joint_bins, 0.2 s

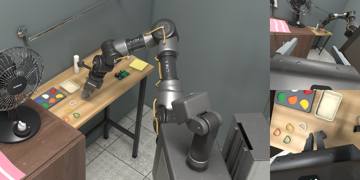R joints 19 117 -40 113 -42 3 -57, 371 -656 35, 40 -12 -91, -28 -96 0, 11. L joints 72 62 -65 144 -18 4 -82, 372 81 203, 11 -99 -11, -99 -12 11, 110. Torso joints 490. Camera 401 718 1252, -14 -74 -65, -99 12 8

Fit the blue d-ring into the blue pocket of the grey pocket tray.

128 125 123 124 131 128 126 25 128 128 128 128 128 128 128 255 128
